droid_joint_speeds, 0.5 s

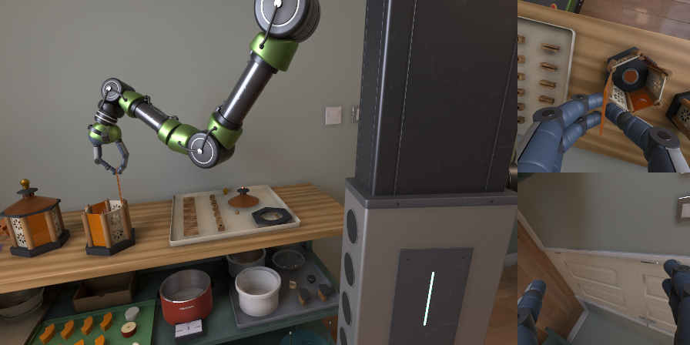R joints 6 -15 138 0 -105 0, 476 -258 247, 84 -8 -54, 53 -5 84, 126, tips 0 -75 146, 12 74 147, -12 74 147. L joints 67 30 92 -24 -97 -143, 266 752 256, 4 -11 -99, -39 92 -12, 0, tips 0 9 145, 12 -7 146, -12 -7 146. Torso joints 751. Base. Camera -594 288 487, 96 1 -29, 0 -100 -3

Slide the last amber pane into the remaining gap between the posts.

[0.00, 0.00, 0.00, 0.00, 0.00, 0.00, 0.00, 0.000, 0.000, 0.000, 0.000, 0.000, 0.000, 0.000, 0.000, 0.000, 0.00, -0.01, -0.01, 0.01, 0.01, 0.01, 1.00, 0.000, 0.000, 0.000, 0.000, 0.002, -0.001, 0.000, 0.000, 0.000, 0.000, 0.000, 0.000, 0.000]
